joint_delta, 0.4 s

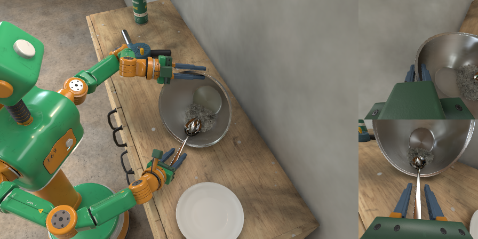R joints 83 5 -88 60 -52 37 -55, 443 179 21, 8 89 -46, 100 -8 2, 33. L joints 65 80 -30 132 34 -89 4, 440 371 224, 87 46 -17, 13 -55 -83, 16. Torso joints 605. Camera 650 -280 878, -24 55 -80, 92 40 0

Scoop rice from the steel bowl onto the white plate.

R488480522456511536452485 L500500501502500500503484
